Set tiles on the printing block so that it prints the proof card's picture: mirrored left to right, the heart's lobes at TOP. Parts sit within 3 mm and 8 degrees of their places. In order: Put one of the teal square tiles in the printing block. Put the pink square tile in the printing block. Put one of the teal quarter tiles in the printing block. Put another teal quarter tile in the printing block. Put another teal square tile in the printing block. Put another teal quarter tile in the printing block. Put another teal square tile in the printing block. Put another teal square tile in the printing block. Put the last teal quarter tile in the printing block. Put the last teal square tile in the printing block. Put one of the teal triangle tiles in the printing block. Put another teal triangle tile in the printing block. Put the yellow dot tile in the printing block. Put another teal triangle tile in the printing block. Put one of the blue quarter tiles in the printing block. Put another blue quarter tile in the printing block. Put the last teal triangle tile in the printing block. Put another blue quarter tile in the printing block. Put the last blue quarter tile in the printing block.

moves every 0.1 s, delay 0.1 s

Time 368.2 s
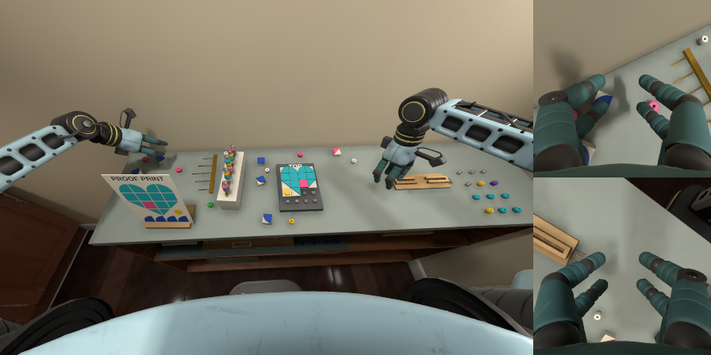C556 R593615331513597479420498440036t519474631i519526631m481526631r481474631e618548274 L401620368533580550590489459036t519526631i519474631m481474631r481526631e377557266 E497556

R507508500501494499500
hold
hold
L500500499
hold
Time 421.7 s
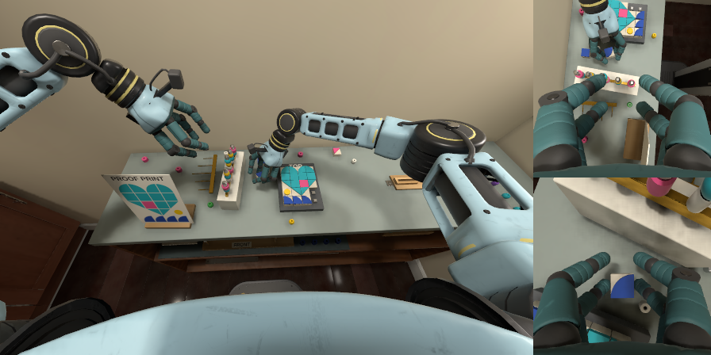C556 R491626342455587479457500590025t519479631i519520631m481522631r481478631e575560308 L459572329552585506512500401035t519526631i519474631m481474631r481526631e380547272 E497556

R531474483500451500500m500498499r500502500e491491504
R535480481500445500500e489491504
R537485481499442500500e486492504
R537489481499441500500e485494504
R538491482499441499500m500498500e487493503
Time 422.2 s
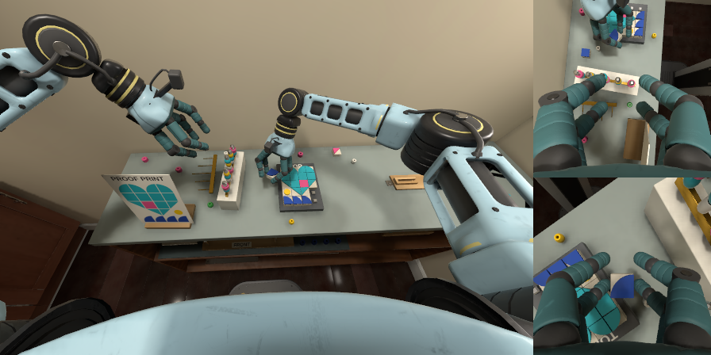C556 R504616335479587455409499540025t519479631i519521631m481522631r481478632e573556309 L459573329552585506512500401035t519526631i519474631m481474631r481526631e380547272 E497556

R538493482499441499500r500503499e489492503
R538494483499441499500m500497500e493491502
R538496484499441499500e497491501
R539497485499441499500e502491500
R538498485499441499500e505484500
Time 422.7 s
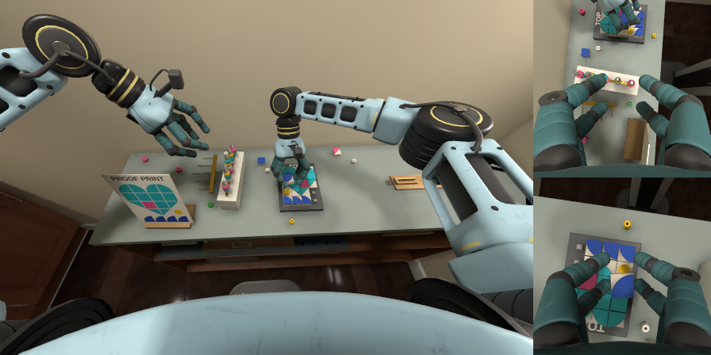C556 R518615329513587453404500473025t519479631i519521631m481521631r481479631e571553310 L459573329552585506512500401035t519526631i519474631m481474631r481526631e380547272 E497556

R538500485499440499500m500497499e510480498
R538501486500440499500r500503499e513479497
R537503487500440499500e518483495
R536506487500442499500m500497499e522487493
R532509488499448499500e523491492
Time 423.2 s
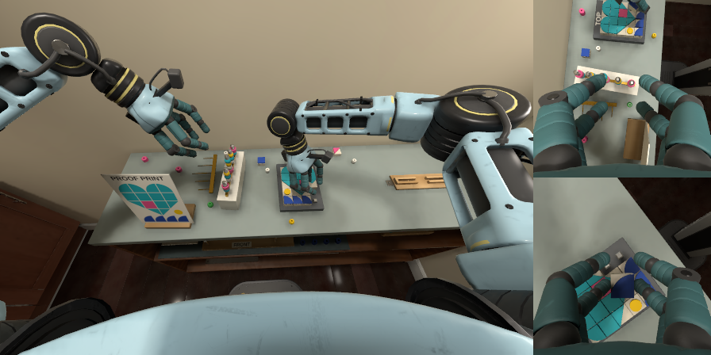C556 R532615325543587476451500413025t519479631i519521631m481521631r481479631e576546309 L459572329552585506512500401035t519526631i519474631m481474631r481526631e380547272 E497556

R527512490499455499500e519496493
R520513492499466499500m500496499e516498494
R514514494500476500500
R508511496500486500500
hold
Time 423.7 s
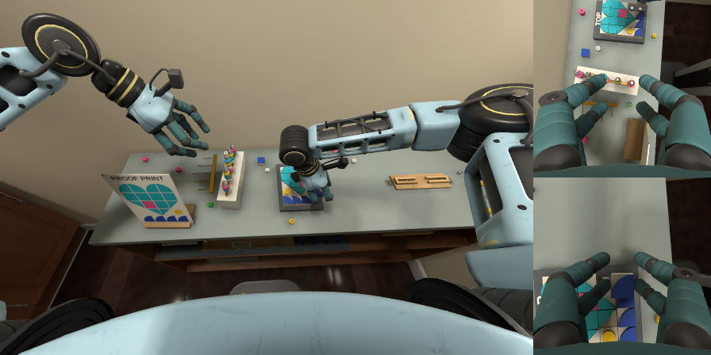C556 R541620322550587501501500400025t519479631i519521631m481521631r481479631e584544306 L459572329552585506512500401035t519526631i519474631m481474631r481526631e380547272 E497556

Rr500504499
hold
R501500499
hold
R501500499
R501504499
R501509498
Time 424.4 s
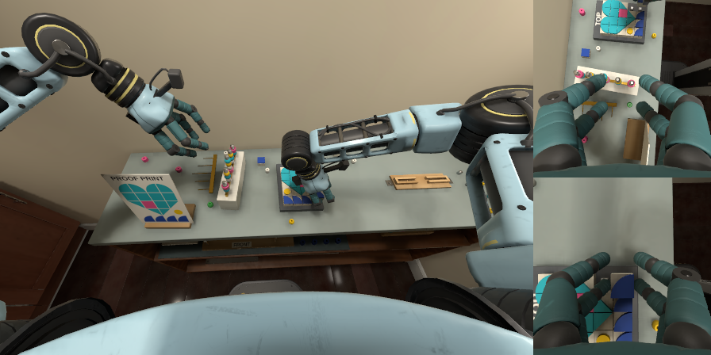C556 R542621322550587502504500400025t519479631i519521631m481521631r481479631e584544306 L459572329552585506512500401035t519526631i519474631m481474631r481526631e380547272 E497556

R501513498
R501515498
R500513499
R499510499
R499508499m500495498
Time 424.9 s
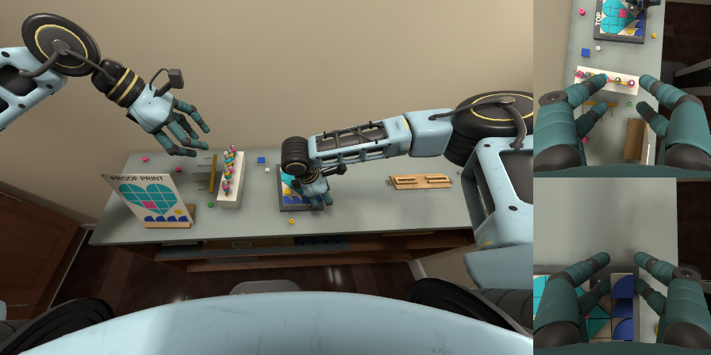C556 R542625322550587502504500400025t519479631i519521631m481521631r481479631e583547307 L459572329552585506512500401035t519526631i519474631m481474631r481526631e380547272 E497556

R499506499
R500504499r500505499
Rm500496499
hold
hold
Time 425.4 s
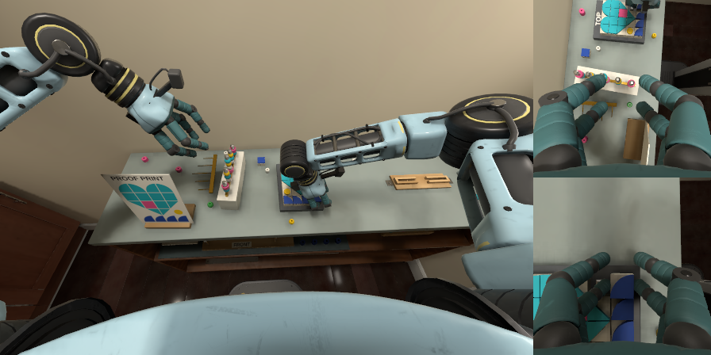C556 R542627322550587502504500400025t519479631i519521631m481521631r481479631e582548307 L459572329552585506512500401035t519526631i519474631m481474631r481526631e380547272 E497556

Rt500494500i500506500m500502499r500498499
Rt500488500i500512500m500510500r500490499
Rm500512500r500488499
Rt500493500i500508500r500490500
Rr500490500
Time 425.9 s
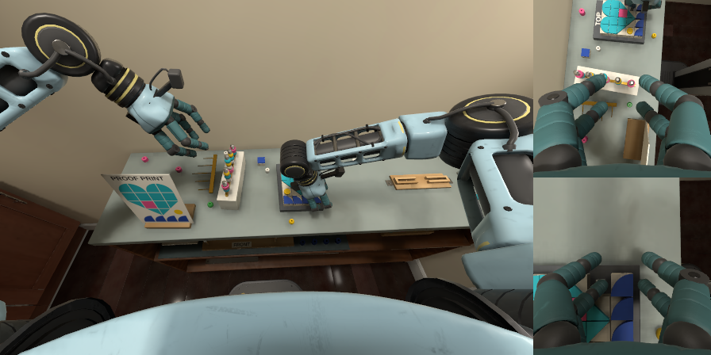C556 R542627322550587502504500400046t519469631i519530631m481530631r481472630e582548307 L459572329552585506512500401035t519526631i519474631m481474631r481526631e380547272 E497556

Rr500496501
R501498499
R501492499r500501500
R500483499r500501500
R498471500500500501500
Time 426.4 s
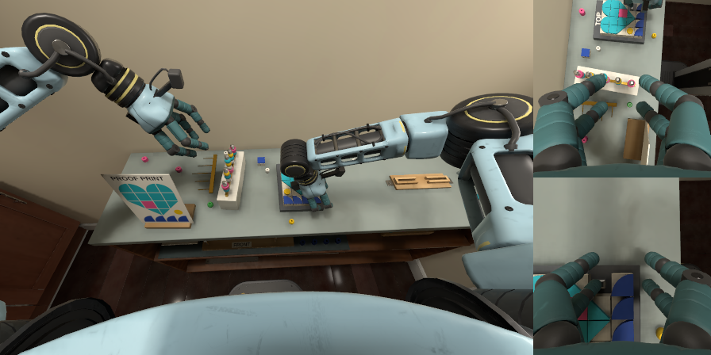C556 R542626322550587502504500400049t519467631i519533631m481533631r481466631e583548307 L459572329552585506512500401035t519526631i519474631m481474631r481526631e380547272 E497556

R495458503500500502500
R487445508500500505500
R479437515500500509500e500471497
R467439523499500514500
R457449530499500518500
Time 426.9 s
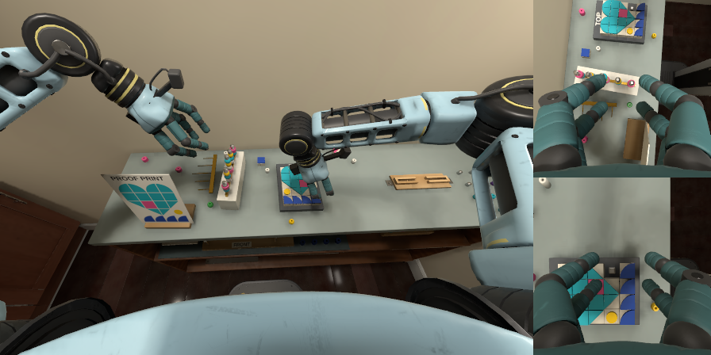C556 R537609325544590502504500400050t519467631i519533631m481533631r481467631e584541306 L459572329552585506512500401035t519526631i519474631m481474631r481526631e380547272 E497556

R453466532499500519500
R455483531499500518500
R465498524500500515500
R476507516500500511500
R487509508
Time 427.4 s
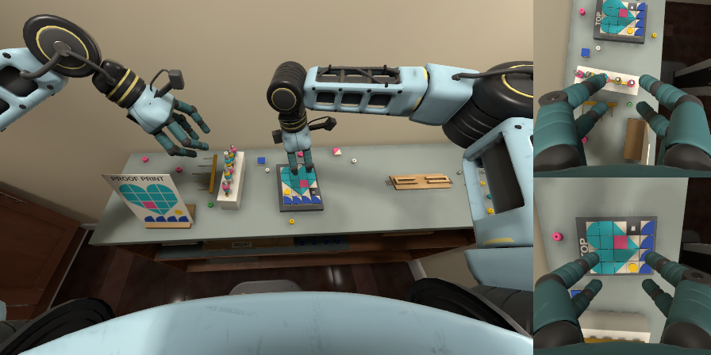C556 R521599336524597500503499400050t519467631i519533631m481533631r481467631e579538307 L459573329552585506512500401035t519526631i519474631m481474631r481526631e380547272 E497556

hold
hold
hold
hold
hold
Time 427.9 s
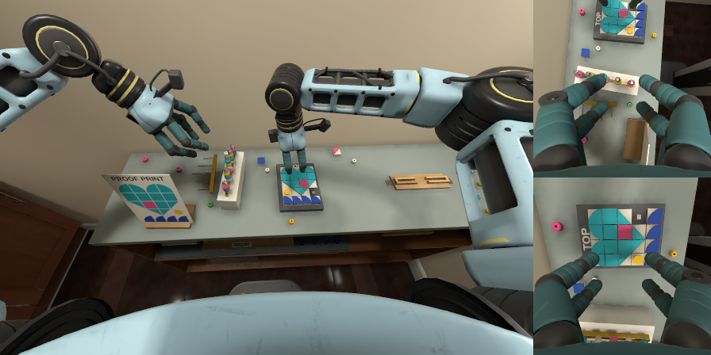C556 R518601338520598500503500400050t519467631i519533631m481533631r481467631e578539308 L459573329552585506512500401035t519526631i519474631m481474631r481526631e380547272 E497556

hold
hold
hold
hold
hold
